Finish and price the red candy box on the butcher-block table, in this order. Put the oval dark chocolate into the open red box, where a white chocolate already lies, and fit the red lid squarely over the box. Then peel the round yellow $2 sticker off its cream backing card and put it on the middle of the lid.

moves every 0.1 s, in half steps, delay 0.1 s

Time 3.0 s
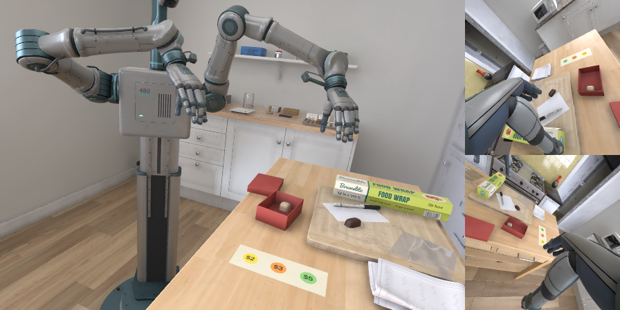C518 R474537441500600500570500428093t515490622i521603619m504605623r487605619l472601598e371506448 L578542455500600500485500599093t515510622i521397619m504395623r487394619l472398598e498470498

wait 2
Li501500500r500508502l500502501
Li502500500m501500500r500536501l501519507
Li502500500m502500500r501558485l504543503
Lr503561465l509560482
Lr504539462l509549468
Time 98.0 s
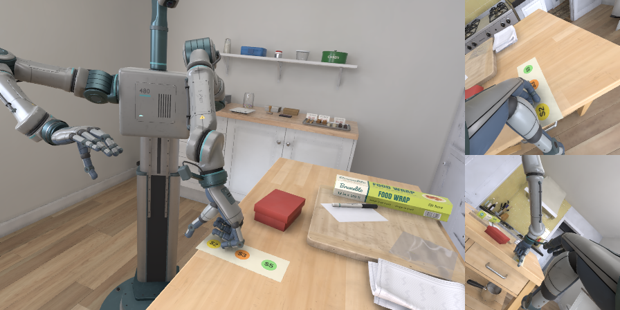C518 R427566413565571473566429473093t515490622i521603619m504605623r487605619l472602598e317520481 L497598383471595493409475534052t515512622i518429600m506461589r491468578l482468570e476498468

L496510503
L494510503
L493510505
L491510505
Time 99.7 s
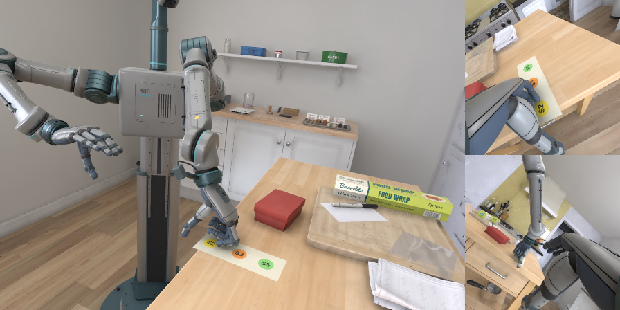C518 R427566414565571473566430473093t515490622i521603619m504605623r487605619l472602598e317520481 L495598385472596492409476534052t515512622i519429599m506461589r491468578l482468570e473497468

L494526503
L493528505
L491528505
L491530505
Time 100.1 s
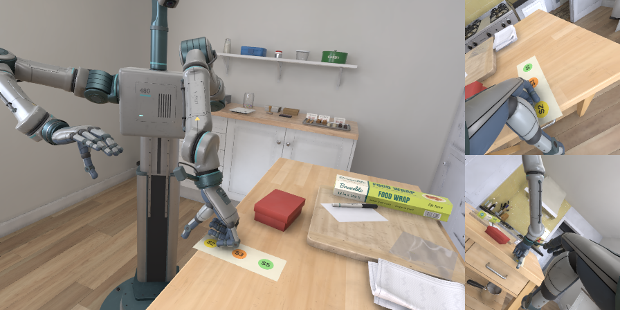C518 R427566414565571473566429473093t515490622i521603619m504605623r487605619l472602598e317520481 L495599385472596492409476534051t515512622i519432596m506461589r491468578l482468570e473498468

L491530505
L489530506
L491532505
L493534505
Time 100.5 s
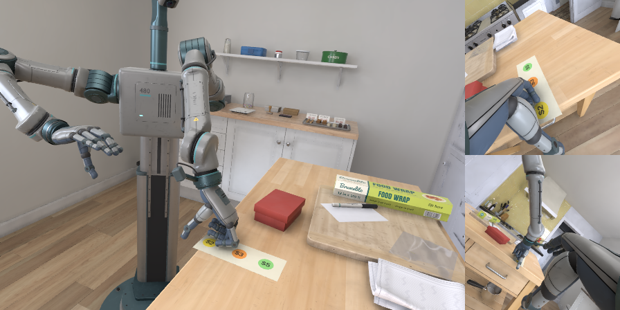C518 R427566414565571473566429473093t515490622i521603619m504605623r487605619l472602598e317520481 L495599385473596492409477534050t515512622i519433596m506460589r491468578l482468570e473498468

L491534505
hold
L489534506
hold
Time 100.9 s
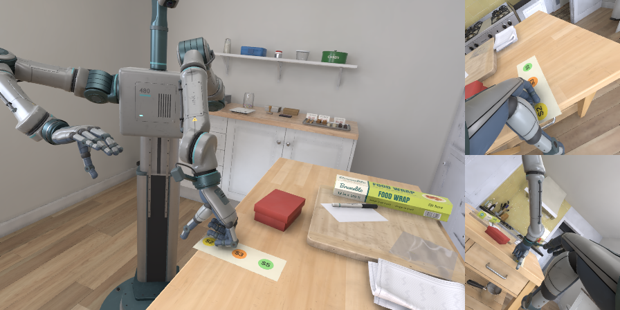C518 R427566414565571473566429473093t515490622i521603619m504605623r487605619l472602598e317520481 L495599385473596491409478534050t515512622i519434596m506460589r491468578l482468570e472498468

hold
hold
hold
hold
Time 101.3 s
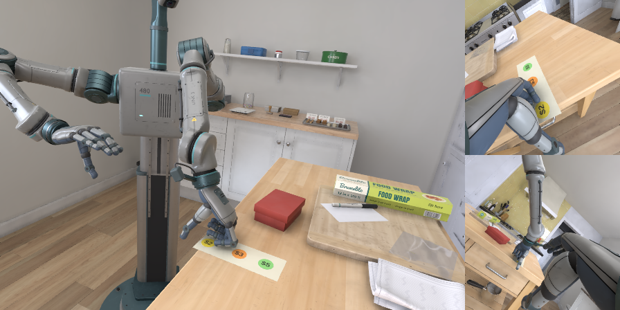C518 R427566414565571473566429473093t515490622i521603619m504605623r487605619l472602598e318520481 L494599385473596491409478534050t515512622i519434596m506460589r491468578l482468570e472498468

hold
hold
hold
hold
